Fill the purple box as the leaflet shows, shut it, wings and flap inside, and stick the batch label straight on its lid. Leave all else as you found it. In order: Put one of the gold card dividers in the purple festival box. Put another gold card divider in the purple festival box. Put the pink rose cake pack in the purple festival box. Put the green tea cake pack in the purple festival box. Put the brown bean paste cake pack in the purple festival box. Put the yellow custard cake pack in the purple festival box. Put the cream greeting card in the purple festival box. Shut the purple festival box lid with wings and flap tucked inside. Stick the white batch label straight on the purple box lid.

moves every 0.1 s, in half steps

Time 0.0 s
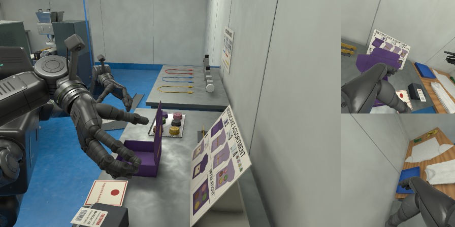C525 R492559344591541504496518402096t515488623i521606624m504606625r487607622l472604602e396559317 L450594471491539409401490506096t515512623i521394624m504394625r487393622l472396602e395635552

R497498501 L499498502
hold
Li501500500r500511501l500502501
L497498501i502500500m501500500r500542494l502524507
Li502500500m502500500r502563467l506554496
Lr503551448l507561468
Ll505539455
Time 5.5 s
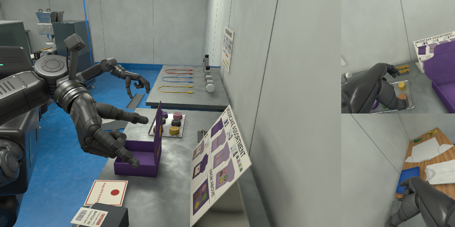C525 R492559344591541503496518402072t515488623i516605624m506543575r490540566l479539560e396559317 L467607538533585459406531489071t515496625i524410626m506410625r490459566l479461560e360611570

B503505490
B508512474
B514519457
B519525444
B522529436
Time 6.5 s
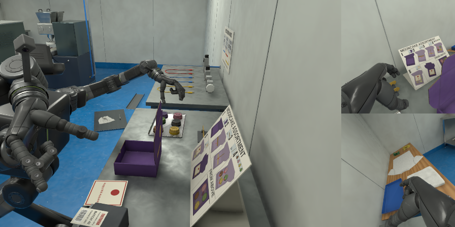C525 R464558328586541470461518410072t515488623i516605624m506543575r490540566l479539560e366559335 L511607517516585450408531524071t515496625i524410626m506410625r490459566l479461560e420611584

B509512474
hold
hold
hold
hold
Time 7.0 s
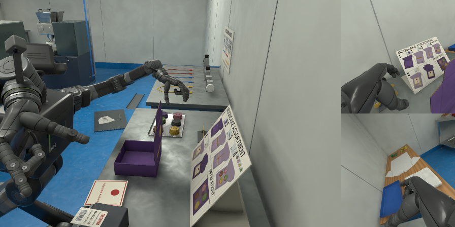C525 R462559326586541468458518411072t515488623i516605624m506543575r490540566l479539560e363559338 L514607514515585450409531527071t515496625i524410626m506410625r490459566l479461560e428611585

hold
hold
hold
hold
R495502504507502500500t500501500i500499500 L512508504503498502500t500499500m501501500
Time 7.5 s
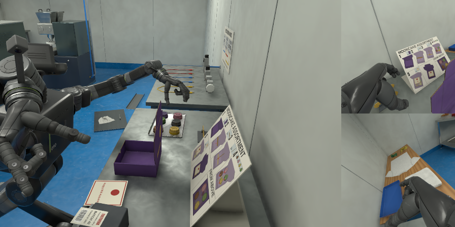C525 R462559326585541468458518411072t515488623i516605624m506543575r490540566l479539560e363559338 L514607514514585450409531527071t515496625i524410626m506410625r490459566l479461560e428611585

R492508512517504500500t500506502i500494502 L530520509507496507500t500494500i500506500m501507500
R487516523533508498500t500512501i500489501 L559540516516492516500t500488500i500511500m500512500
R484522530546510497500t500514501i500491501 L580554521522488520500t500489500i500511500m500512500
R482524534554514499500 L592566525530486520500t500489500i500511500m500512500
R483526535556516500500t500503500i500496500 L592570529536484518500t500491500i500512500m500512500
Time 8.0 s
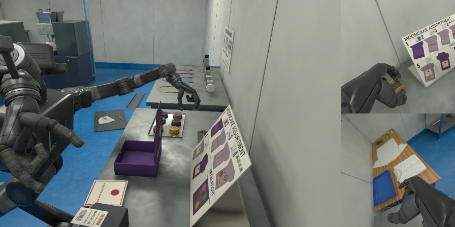C525 R458564333584550476451547427051t515503625i516594625m506543575r490540566l479539560e364558339 L531620520505594466403513523043t515483625i524424626m507425625r490459566l479461560e441611576

R483526535556518500500t500502500i500495500m500500499e500488510 L587572533544482513500t500491500i500513500m500512500
R483528535556520500500t500508500i500489500m500500497r500501498l500500498e496486512 L583570535549482510500t500490500i500506500m500505500
R482526534556522500500t500501500i500499500m501500500r500501500l500500499 L574568537554484503500t500491500i500506500m500505500
R483524535555524501500m500500501 L565566535552488499500t500494499i500505499m500505499r500500499
R487524533555526501500r500500501l500500501 L550564530541492497500t500499500i500503500m500503500
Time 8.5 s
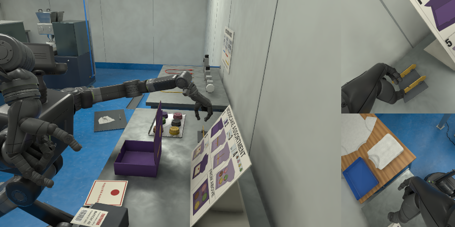C525 R455572342580559487441574468047t515505625i516590626m506543574r490541566l479539559e365556340 L550638530500600507401500512018t515470624i524437625m506437625r490459566l479461559e455609561

R490524532552528502500 L533560523529494496500t500496499i500503499m500502499e517508475
R493522532549530502500i499500500 L515546513518498495500t501489497i499506498m500504498r500500498l500500498
R493520532549532502500 L505530506t500499500i500499500m500499500r500500501l501500500
R496520531549534502500 L499514502501500498500i500498501r500500501l500500501
R498520528548534501500 Ll500500501
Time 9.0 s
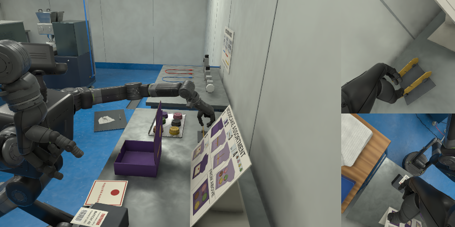C525 R454578350576565492437576519048t515504625i515590626m506544574r490541566l479539560e366558338 L554647532502598517401500511016t515468624i524437625m506437625r490460566l479461560e457611558

R502518528548536501500
R503516527546536500500
R505514525545538502500 Lt500501500
R506514526545538502500
R509514526545538502500
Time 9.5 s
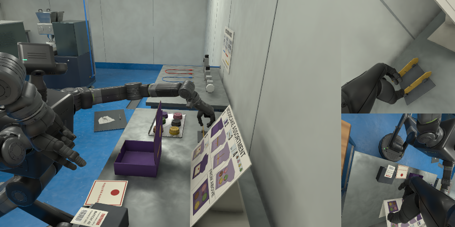C525 R455582357572569494450558565048t515504625i515590626m506544574r490541566l479539560e366562335 L554647532502598517401500511018t515470624i524437626m506436625r490459566l479461560e457611558

R510514524546538500500
R514512522546538500500
R517510521546538500500
R519510522546538500500
R520510524549536500500
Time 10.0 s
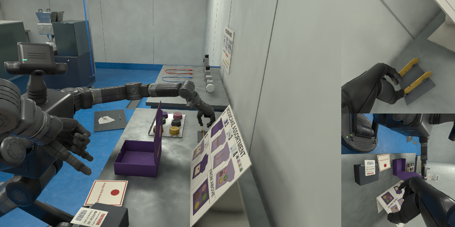C525 R460586362570571498478524594048t515504625i515590626m506544574r490541566l479539560e364570330 L554647532502598517401500511018t515470624i524437626m506436625r490459566l479461560e457611558

R521508522549534500500
R525506520549532500500
R530506520549532500500e499548480
R533506523548530497500
R536506522548528497500
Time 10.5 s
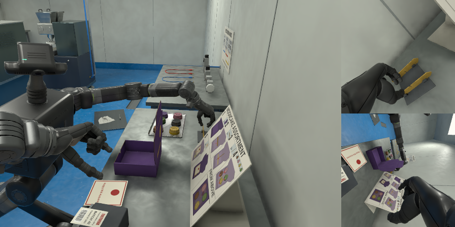C525 R467588368572569509505482598048t515504625i515590626m506544574r490541566l479539560e364582326 L554647532502598517401500511018t515470624i524437626m506436625r490459566l479461560e457611558

R538504522551526496500
R541504521554524496500
R542502520553524493500
R544502521553522493500
R544500521553522493500
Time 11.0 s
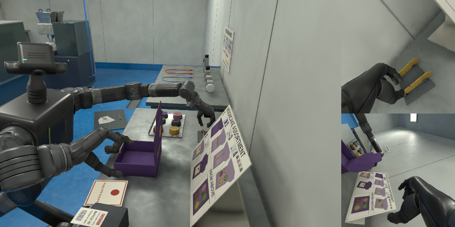C525 R479589373577559524522440577048t515504625i515590626m506544574r490541566l479539560e365592323 L554647532502598517401500511018t515470624i524437626m506436625r490459566l479461560e457611558

R545502519555520494500
R545500516552520495500
R537500513541516497500
R528498512530514499500
R522498510524512500500
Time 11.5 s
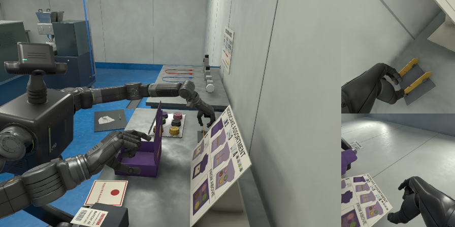C525 R489589377583547532530416545048t515504625i515590626m506544574r490541566l479539560e372602320 L554647532502598517401500511018t515470624i524437626m506436625r490459566l479461560e457611558

R520498509522512500500
R515498506519510501500
R511498502515510503500e510500500 Le499500497
R508498503511508502500e507488500 Le500500500
R508498506508506503500e508480498
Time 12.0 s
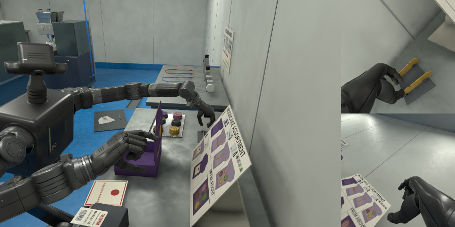C525 R492589378584543531534411531048t515504625i515590626m506544574r490541566l479539560e376605320 L554647532502598517401500511018t515470624i524437626m506436625r490459566l479461560e457611558

R509496508508506503500e513482499
R510496510511506502500
R509498508511506502500
R507498505509506504500
R505496503508506503500
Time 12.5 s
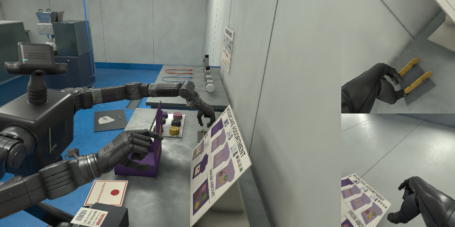C525 R495589379585544531538410522048t515504625i515590626m506544574r490541566l479539560e378601320 L554647532502598517401500511018t515470624i524437626m506436625r490459566l479461560e457611558

R505496503508506503500
R508498506513510506500
R519496508523520513500
R528498509527530521500
R526498508526534530500
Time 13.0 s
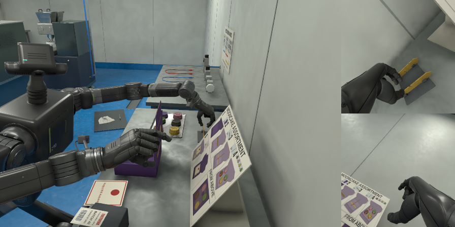C525 R500589380584548525550413501048t515504625i515590626m506544574r490541566l479539560e382588323 L554647532502598517401500511018t515470624i524437626m506436625r490459566l479461560e457611558

R520498506521534534500
R515496503515532535500
R510498500512528532500
R507496497509522526500
R503498499506514516500
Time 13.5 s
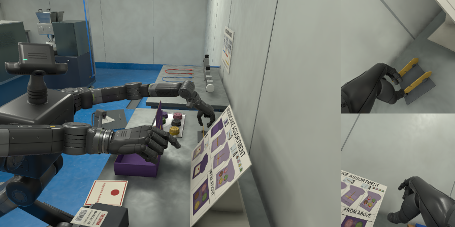C525 R503590380573567513568430477048t515504625i515590626m506544574r490541566l479539560e386559336 L554647533502598517401500511018t515470624i524437626m506436625r490459566l479461560e457611558

hold
R498498499501502503500
hold
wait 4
R496496502 L497496501
hold
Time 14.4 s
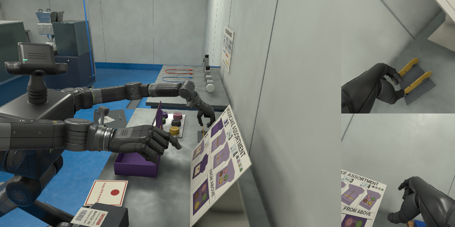C525 R503590380572568512569432476048t515504625i515590626m506544574r490541566l479539560e387556339 L554647532502598517401500511018t515470624i524437626m506436625r490459566l479461560e457611558

hold
hold
L497504501
L496512502500498500500
L493524503500496500500
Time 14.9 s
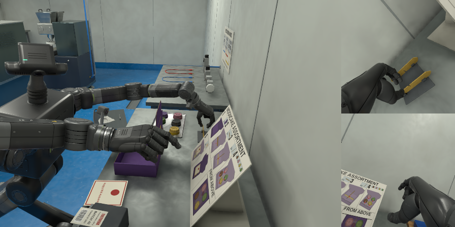C525 R503590380572568512569432476048t515504625i515590626m506544574r490541566l479539560e386556339 L553649533502598517400500510018t515470624i524437626m506436625r490459566l479461560e457612558

L493530503
L494532501500498500500
L496530502
L497522501
L497514501
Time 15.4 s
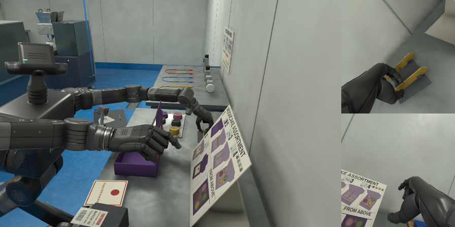C525 R503590380572568512569432476048t515504625i515590626m506544574r490541566l479539560e387556339 L553656533502598517400500509018t515470624i524437626m506436625r490459566l479461560e456615559

hold
hold
Lt500498500i500503500m500502500
Lt500496500i500506500m500504500
Lt500496500m500505500
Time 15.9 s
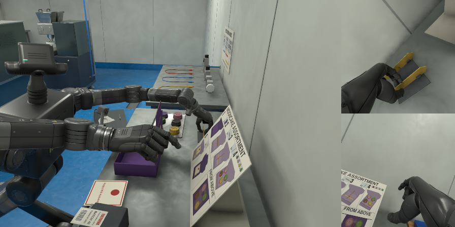C525 R503590380572568512569432476048t515504625i515590626m506544574r490541566l479539560e386556339 L552657533502598517400500509012t515467624i524441626m506439625r490459566l479461560e456616559

Lt500496500i500506499m500505500
Lt500496500i500506500m500505500
Lt500496500i500505500m500505500
Lt500496500i500505500m500505500
Lt500496500m500505500
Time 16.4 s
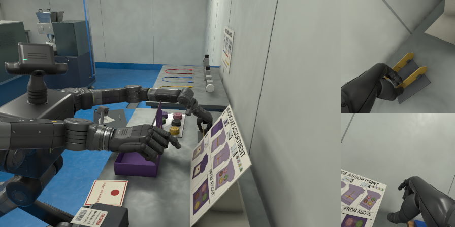C525 R503590380572568512569432476048t515504625i515590626m506544574r490541566l479539560e387556339 L553657533502598517400500509000t515462625i524448626m506447625r490459566l479461560e456616559

Lt500499500m500501500
Lt500495498i499503499m500501499r500500499l500500499
Lt501490497i498505498m499502498r500500497l501500497
Lt501489495i498506497m499504497
Lt501490496r500500497
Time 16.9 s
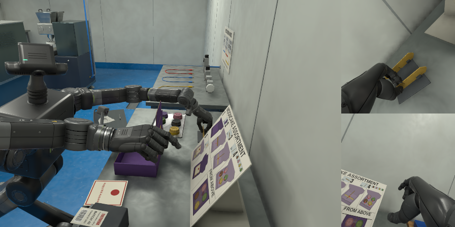C525 R503590380572568512569432476048t515504625i515590626m506544574r490541566l479539560e387556339 L553657533502598517400500509000t515461624i523448626m506448624r490460564l479461557e456616559

L497494501t501489496i499507497m500505498r500500497l501500497
L497486501
L497472501r500500497
L498460499r499500497l500500498
L498450499
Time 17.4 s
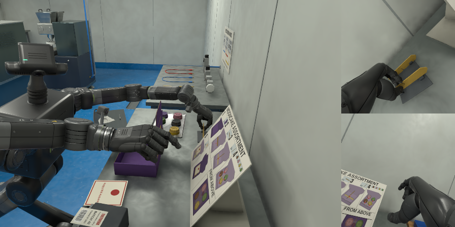C525 R503590380572568512569432476048t515504625i515590626m506544574r490541566l479539560e386556339 L552651533502598517400500509000t515461624i524449625m506448625r490460559l479461554e456614559

L500446500r500499497l500499498
L499452502
L497466501
L497482501r499499499l500499499
hold
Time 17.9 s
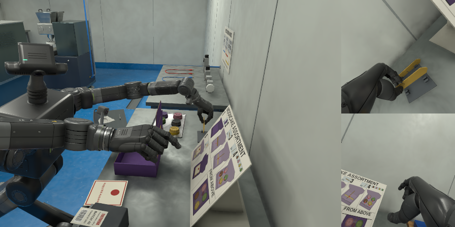C525 R503590380572568512569432476048t515504625i515590626m506544574r490541566l479539560e387556339 L552643533502598517400500509000t515461624i524449625m506448625r490458557l479459551e457610559

hold
Lr500499499l500499499
Re504522483
Re509542470 Le500494500
Re513552463
Re513550467
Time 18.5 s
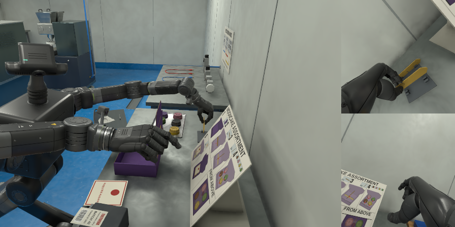C525 R503590380572568512569432476048t515504625i515590626m506544574r490541566l479539560e388562335 L553643533502598517400500509000t515461624i524449625m506448625r490458556l478458551e457609559

Re513550470
R494500498500498500500e508550471 L494496501
R483502496505492503500e489546473 L484482499498502499500
R467512492511484505500e466552472 L463466497494508498500
R449524486519472508500e441582462 L437444493489514498500
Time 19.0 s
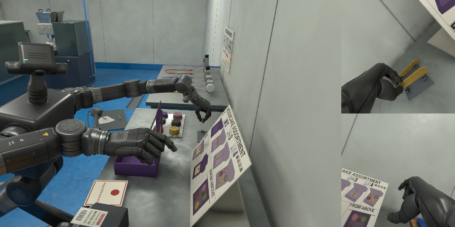C525 R499592379569570521573435478048t515504625i515590626m506544574r490541566l479539560e386575327 L548639532503599515401501512000t515461624i524449625m506448625r490458556l478458551e455609562

R440532485524462507500e434612459 L421430492486516495500
R447534488528462502500 L420428489483514496500
R461532493527466497500 L427436486484512499500
R473538501525468495500e500678490 L430440486483510500500
R483548515527466492500 L419434480479510502500
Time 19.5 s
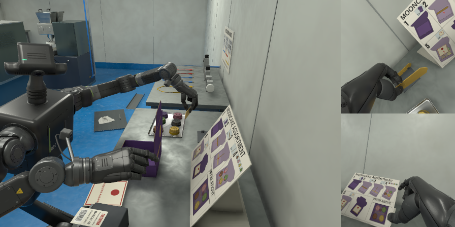C525 R488601379557561555578439486048t515504625i515590626m506544574r490541566l479539560e377610320 L530623528507600501403506522000t515461624i524449625m506448625r490458556l478458551e444606574

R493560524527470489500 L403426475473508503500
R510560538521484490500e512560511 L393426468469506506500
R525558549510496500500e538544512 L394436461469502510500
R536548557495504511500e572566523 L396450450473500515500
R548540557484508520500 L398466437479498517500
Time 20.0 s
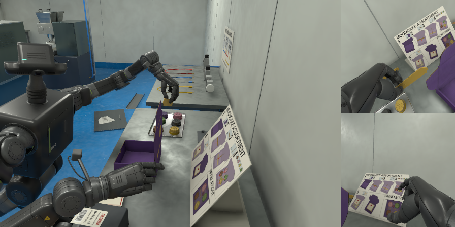C525 R493615390552555565579440487048t515504625i515590626m506544574r490541566l479539560e384632324 L504608517500597478403505523000t515461624i524449625m506448625r490458556l478458551e434604582

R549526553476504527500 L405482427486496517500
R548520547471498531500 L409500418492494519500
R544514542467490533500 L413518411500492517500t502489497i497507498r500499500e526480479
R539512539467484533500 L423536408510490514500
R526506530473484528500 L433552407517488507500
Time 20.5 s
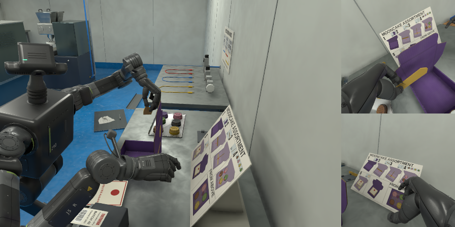C525 R504622401529581551593463506048t515504625i515590626m506544574r490541566l479539560e413635333 L482612496489597477402493516000t515461624i523449626m506448625r490457556l478458550e437600579

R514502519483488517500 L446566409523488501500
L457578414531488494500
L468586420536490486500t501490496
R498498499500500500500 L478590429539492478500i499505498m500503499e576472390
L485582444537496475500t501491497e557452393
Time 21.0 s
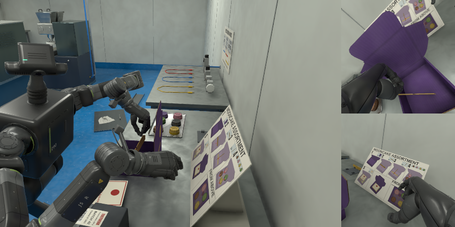C525 R505622402523585547594469511048t515504625i515590626m506544574r490541566l479539560e420633335 L475633477500600505400500506000t515458623i523450625m506450624r490457556l478458550e457596557

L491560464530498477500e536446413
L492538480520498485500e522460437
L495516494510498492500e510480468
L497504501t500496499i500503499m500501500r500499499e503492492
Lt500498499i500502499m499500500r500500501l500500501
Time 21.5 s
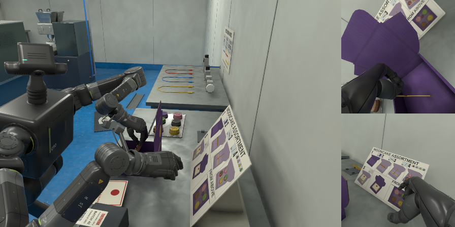C525 R505622402523585547594469511048t515504625i515590626m506544574r490541566l479539560e420633335 L474641474510598518401509505000t515458624i523450625m507450625r490456556l478458550e462588543

Lr500501502l501501502
L499498502m500501500r500502502l501501503
L499498497499506502500t500499500i500500499m500499500r500502502l501501503
L503496492499514502500t500505500i501494500m501493500r500502503l501501504
L504494483499528504500t500509501i501488501m500489501r500501506l500501502
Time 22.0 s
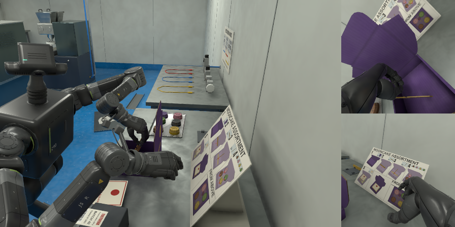C525 R505622402523585547594469511048t515504625i515590626m506544574r490541566l479539560e420633335 L475640472510598517401508512000t515461624i524447625m506446624r490459560l479460555e462588544

L503492475500540507500t500510501i500488501m500489501l501502503
L488486468502548511500r500500504l500502503
L472480463504546515500
L455478464515536513500r500500502
L443484463528524509500l500499501
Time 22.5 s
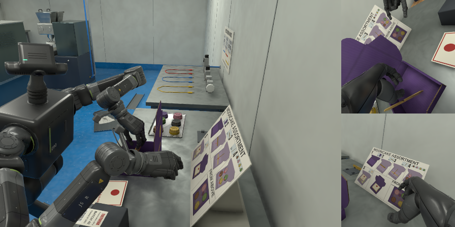C525 R505622402523585547594469511048t515504625i515590626m506544574r490541566l479539560e420633335 L469637464506598521411495545018t515469625i524436626m506437626r490460565l479462558e462587544

L444496471538512494500e517444395
L461506483541502480500l500499501e499420385
L477516499543496466500e482406378
L488522506539496461500e469412376
L495528514532498464500e467434390
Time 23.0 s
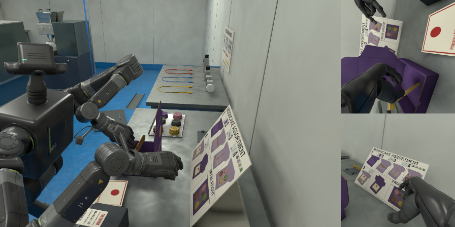C525 R505622402523585547594469511048t515504625i515590626m506544574r490541566l479539560e420633335 L462640462526581553411499545018t515470625i524436626m506437626r490460566l479461559e460568515

L500534517523498474500e480468420
L505532518512498486500
L505526513
L503514509501500498500
hold
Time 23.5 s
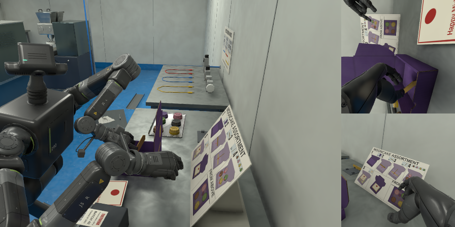C525 R505622402523585547594469511048t515504625i515590626m506544574r490541566l479539560e420633336 L464646466532573560410503544018t515470625i524436626m506437626r490460566l479461559e459566504

hold
L497498501
hold
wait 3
L501500503
hold
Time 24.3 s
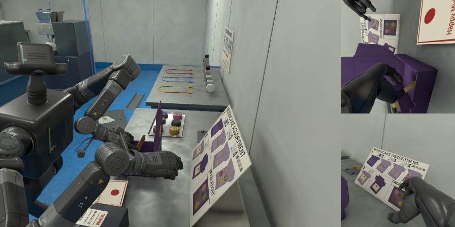C525 R505622402523585547594469511048t515504625i515590626m506544574r490541566l479539560e420633336 L464646466532573560410503544018t515470625i524436626m506437626r490460566l479461559e459566504

hold
hold
L499502504
L500510507
L502520511501502498500
L505528513
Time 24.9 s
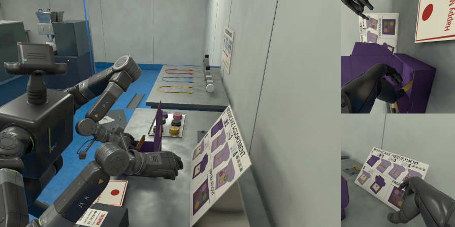C525 R505622402523585547594469511048t515504625i515590626m506544574r490541566l479539560e420633336 L465649467533573560411504545018t515470625i524436626m506437626r490460566l479461559e459568504

L507530515
L504528515
L504520512500500500500
L502512508
hold
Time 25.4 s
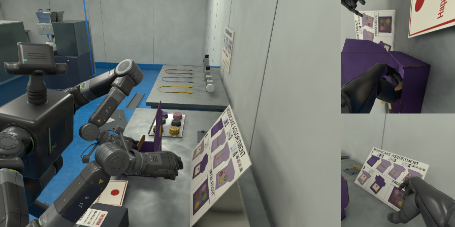C525 R505622402523585547594469511048t515504625i515590626m506544574r490541566l479539560e420633336 L466655469533573560411504545018t515470625i524436626m506437626r490460566l479461559e462571504

hold
hold
Lt500494500i500507500m500505500
hold
L499500502t500494500i500507500m500506500
Lt500494499i500507499m500506499
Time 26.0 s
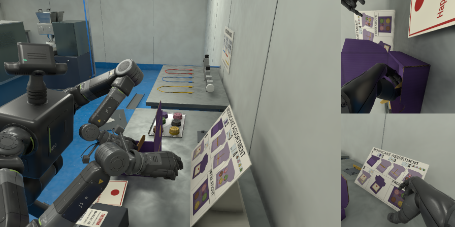C525 R505622402523585547594469511048t515504625i515590626m506544574r490541566l479539560e420633336 L466655469533573560411504545005t515463625i524444626m506443626r490460566l479461559e462572504

Lt500494500i500507500m500506500
Lt500495500m500505500
L499494502t500499499i499502499m500500499
L498490503t501494497i499503498m500501498r500500499l500500499
L498480503t501489495i498504497m500503497r500500497l501500497
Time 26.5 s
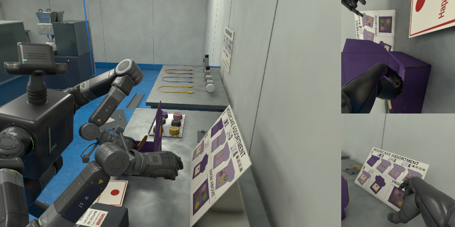C525 R505622402523585547594469511048t515504625i515590626m506544574r490541566l479539560e420633336 L466654469533573560411504545000t515461624i524448625m506446625r490460566l478461559e461571504

L498468503t501488496m500505498
L499456502t501490497i499505498r500500497l501499497e485468519
L499446502r500500497l501500498e480462522
L497450501l500500498
L497462501m499505497r500500497l500500498
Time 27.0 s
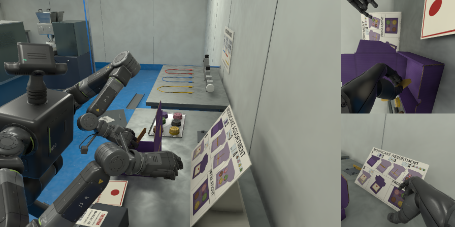C525 R505622402523585547594469511048t515504625i515590626m506544574r490541566l479539560e420633336 L466643469533573560411504545000t515460624i524448625m507446625r491460561l479461555e458564509

L499476502
Li498505498r499500497l500499498
hold
L499498502
Lm500504498r500499498l500499498
L499496502
